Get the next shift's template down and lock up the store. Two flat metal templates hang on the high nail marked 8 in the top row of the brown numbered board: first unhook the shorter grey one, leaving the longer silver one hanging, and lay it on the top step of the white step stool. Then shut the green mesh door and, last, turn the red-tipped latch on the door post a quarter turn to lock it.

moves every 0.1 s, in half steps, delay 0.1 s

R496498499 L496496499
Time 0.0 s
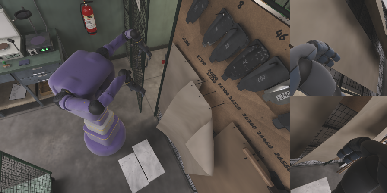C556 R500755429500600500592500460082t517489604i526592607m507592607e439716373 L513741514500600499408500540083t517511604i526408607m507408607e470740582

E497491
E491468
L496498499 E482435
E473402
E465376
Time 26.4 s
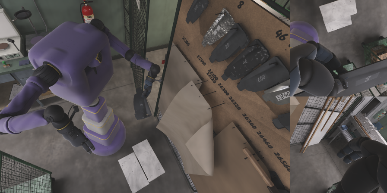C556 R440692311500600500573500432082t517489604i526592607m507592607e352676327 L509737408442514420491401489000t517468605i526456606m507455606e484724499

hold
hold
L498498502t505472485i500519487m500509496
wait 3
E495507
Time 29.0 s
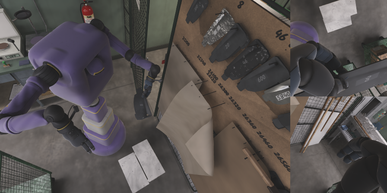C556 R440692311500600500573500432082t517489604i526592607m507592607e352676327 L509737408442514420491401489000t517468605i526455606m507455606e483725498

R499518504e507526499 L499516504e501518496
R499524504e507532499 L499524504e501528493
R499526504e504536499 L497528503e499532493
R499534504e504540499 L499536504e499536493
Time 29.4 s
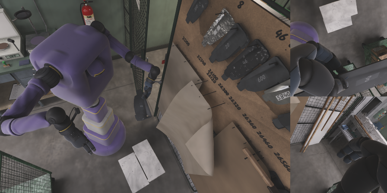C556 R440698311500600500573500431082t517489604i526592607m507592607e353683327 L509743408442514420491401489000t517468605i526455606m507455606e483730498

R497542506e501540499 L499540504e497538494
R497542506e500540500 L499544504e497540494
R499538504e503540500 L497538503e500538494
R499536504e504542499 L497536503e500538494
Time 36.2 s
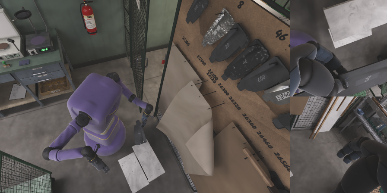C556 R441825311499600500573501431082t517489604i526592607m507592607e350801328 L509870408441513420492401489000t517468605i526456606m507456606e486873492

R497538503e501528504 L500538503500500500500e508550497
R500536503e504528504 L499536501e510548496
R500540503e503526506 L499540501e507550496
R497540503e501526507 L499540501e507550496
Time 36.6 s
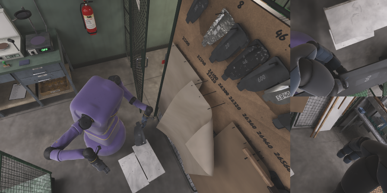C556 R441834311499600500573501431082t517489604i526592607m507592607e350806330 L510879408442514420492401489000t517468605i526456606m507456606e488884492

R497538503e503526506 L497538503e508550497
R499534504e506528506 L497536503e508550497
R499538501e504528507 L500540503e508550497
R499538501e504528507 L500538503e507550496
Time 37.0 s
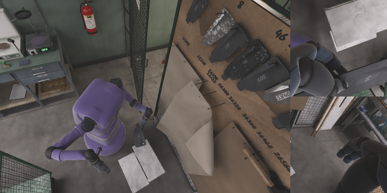C556 R441843311499600500573501431082t517489604i526592607m507592607e349812332 L510888408442513420492401489000t517468605i526456606m507456606e489895492

R497540503501500501500e504528507 L499538501e507550496
R497536503e506528509 L499536501e509550494
R499538501e506530509 L499538501e510550496
R500536503e506532509 L497538503e508550497
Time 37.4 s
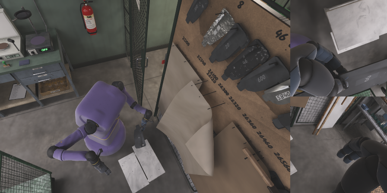C556 R441853311499600501573501431082t517489604i526592607m507592607e349818335 L510898408442513420492401489000t517468605i526456606m507456606e491906491

R499540504e504532510 L497542503e508552497
R497542503e504534510 L497542503e508552497
R499538501e504534510 L499538501e510550496
R497538503e506534511 L499538501e509550494
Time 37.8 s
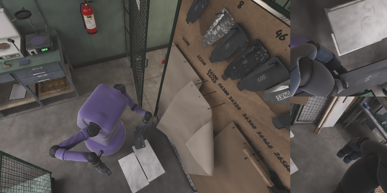C556 R441862311499600501573501431082t517489604i526592607m507592607e349825338 L510907408442514420492401489000t517468605i526456606m507456606e492917491

R497538503e506536511 L499538501e509550494
R497536503e506538511 L499536501e510550496
R497536503499500499500e506538511 L497536503e510550496
R497536503e506538511 L497534503e510550496
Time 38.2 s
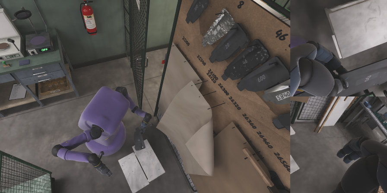C556 R440871312499600501573501431082t517489604i526592607m507592607e349833342 L509916408442513420492401489000t517468605i526456606m507456606e494928490

R497530503e508536511 L499530501e513548493
R497522503e507532510 L499522501e513542493
R497514503e506524506 L497514503499500499500m500506498e509528494
R494508503e504512501 L497508503e504516499
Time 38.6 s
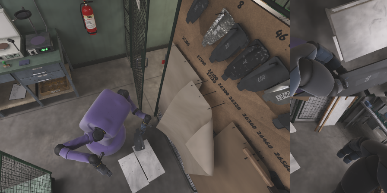C556 R440875312500600501573501431082t517489604i526592607m507592607e350840345 L509920408442514420492401489000t517468605i526456606m507456606e496937488

hold
hold
L500498503
hold
hold
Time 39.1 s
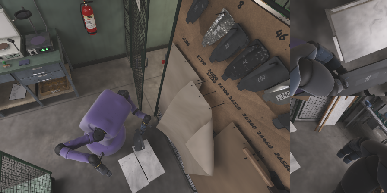C556 R440876312500600501573501431082t517489604i526592607m507592607e349840346 L509921408442514420492401489000t517468605i526456606m507456606e496937489

L511504489e517492503
L526508475e537482506
L541514459501500499500e551470503
L551520449503500497500e558460496
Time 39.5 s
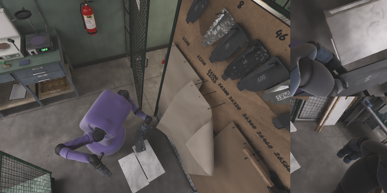C556 R440876312500600501573501431082t517489604i526592607m507592607e350841346 L515924401442515420491401488000t517468605i526456606m507456606e503934489

R499496501499500499500 L557526444504498496500e561452490
L558530445507498493500e559448483
L555534448511498492500e554444475
L551538449514498489500e540448463
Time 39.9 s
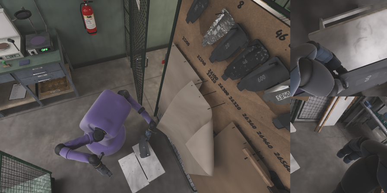C556 R440876312500600500573500431082t517489604i526592607m507592607e349841346 L526930391443522421487402482000t517468605i526456606m507456606e515923485

L545542455518496487500e523456452
L537544461521496485500
L526544469523496483500
L517540477523496483500
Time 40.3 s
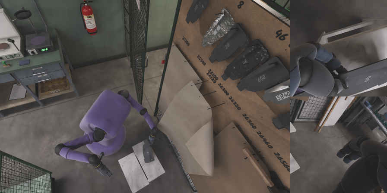C556 R440876312500600500573500431082t517489604i526592607m507592607e349841346 L534942381448542425476409465000t517468605i526456606m507455606e518915475

L511534486521496485500
L506530492518496487500e503478472
L501524496516498490500i500521485e506478480
L501518499513498490500e506480483
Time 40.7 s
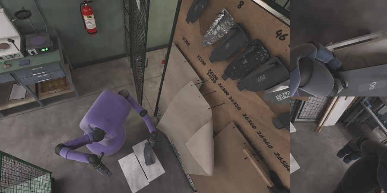C556 R440876312500600500573500431082t517489604i526592607m507592607e349841346 L536948379453555430469416455000t517467604i526455606m507455607e519910470

L499512501510498493500e503486486
L499506501507498496500e503488489
L499504501t504474486i500523483m500508496
L499500501501500499500
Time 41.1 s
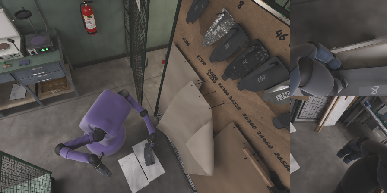C556 R440876312500600500573500431082t517489604i526592607m507592607e349841346 L536951379456560433467420450000t517466604i526454607m507454607e520908468

hold
hold
L499496501
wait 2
L499496499
hold
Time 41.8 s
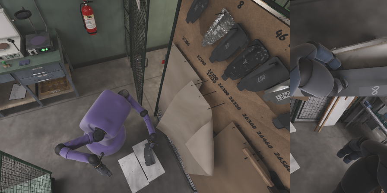C556 R440876312500600500573500431082t517489604i526592607m507592607e349841346 L536951379456560433467420450000t516466604i526454607m507454607e519908468

hold
hold
hold
L500502503
L500506503503500500500e504490496
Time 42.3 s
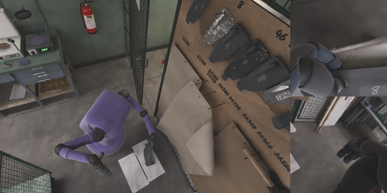C556 R440876312500600500573500431082t517489604i526592607m507592607e349841346 L536952379456560433467420450000t516466604i526454607m507454607e519908468

L497506503e506488497
L500504503501500499500t505475487m500509496e504490499
L499506501e503492497
L499506501501500499500e501492496
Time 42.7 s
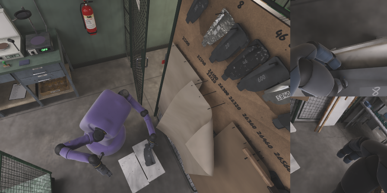C556 R440876312500600500573500431082t517489604i526592607m507592607e349841346 L536954379457561434466421449000t517466604i526454607m507454607e521906468

L499506501e500492494
L500506503503500500500e500494494
L499506504e499498493
L497506503504500499500e496498493
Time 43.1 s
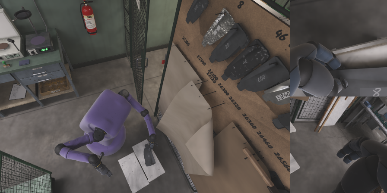C556 R440876312500600500573500432082t517489604i526592607m507592607e349841346 L536955379457562434466421449000t517467604i526454607m507454607e521905468

L499496501501500499500e497500494
Li500524481m500508496e497500497
Li500524482m500509496
hold
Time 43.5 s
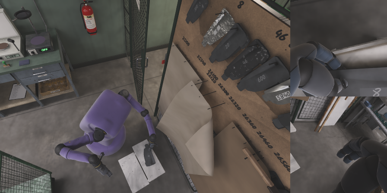C556 R440876312500600500573500431082t517489604i526592607m507592607e349841346 L536954379457562434466421449000t517467604i526454607m507454607e521905468

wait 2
L497494503504500499500t502487495i500514492m500505498
L494490503507500499500t501500500i500500499m500500499e501486490
L496490501507500499500t500502500i500498500m500498500e504480487
L497490500506500497500t500504500i500496500m500496500e504480487
